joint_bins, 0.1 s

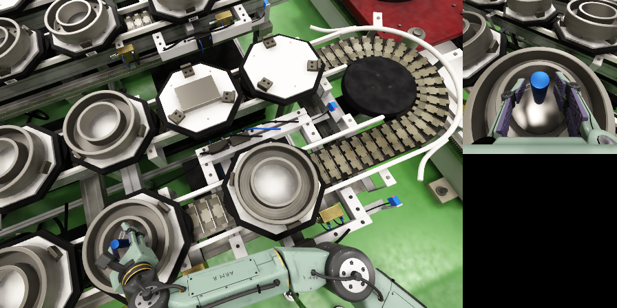R joints -67 102 -85 60 58 -68 -126, 179 823 972, 16 75 -64, 98 -19 1, 53. Torso joints 571. Camera 323 542 1575, 28 17 -94, 39 -92 -5

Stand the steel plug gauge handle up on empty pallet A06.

133 127 125 140 114 133 142 97 128
